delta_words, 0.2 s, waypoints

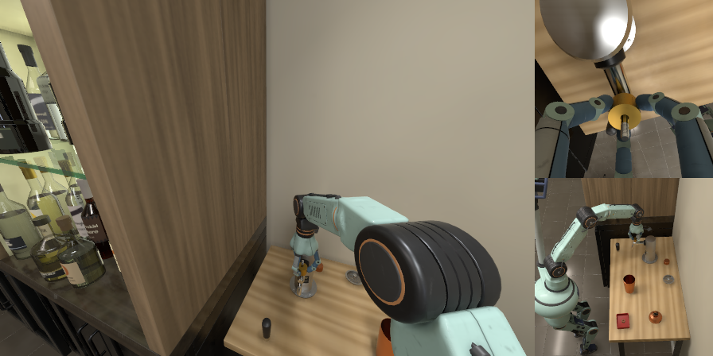R 125 524 492, 0 100 -1, 36 -1 -93, 30, tips 0 -22 146, 20 12 146, -20 11 146. Camera 727, 0 34 94, 100 0 0

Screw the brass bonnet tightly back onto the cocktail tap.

R up 1 ccw 6 close 14t500499500i499500500m501500500
